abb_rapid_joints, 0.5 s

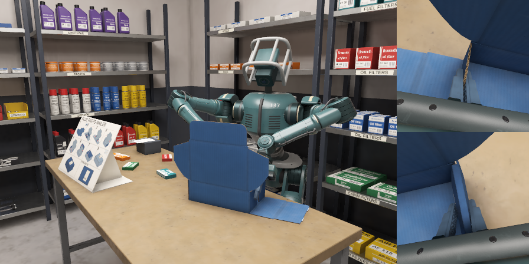R joints 107 26 -122 96 -102 56 76, 557 -111 842, 42 2 -91, 0 -100 -2, 23. L joints 106 30 -122 103 -127 56 91, 573 126 849, 64 0 -77, -1 -100 -1, 2. Torso joints 298. Base. Camera 1593 477 1303, -85 -48 -20, -49 87 -1
T_ROB_R: MoveAbsJ [107.4,26.1,-121.5,96.2,-102.2,55.6,76.3], vmax, fine, tool0;
T_ROB_R: g_MoveTo 22.7;
T_ROB_L: MoveAbsJ [105.7,29.8,-122.3,103.4,-127.0,56.2,91.0], vmax, fine, tool0;
T_ROB_L: g_MoveTo 2.3;
Set_torso [298.1];
Set_base [0.0,0.0,0.0];

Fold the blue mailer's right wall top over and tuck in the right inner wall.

T_ROB_R: MoveAbsJ [108.2,25.8,-121.5,96.1,-101.6,57.2,75.7], vmax, fine, tool0;
T_ROB_R: g_MoveTo 11.9;
T_ROB_L: MoveAbsJ [105.1,29.4,-122.7,103.3,-129.0,56.5,92.1], vmax, fine, tool0;
T_ROB_L: g_MoveTo 0.3;
Set_base [0.0,-0.1,0.0];
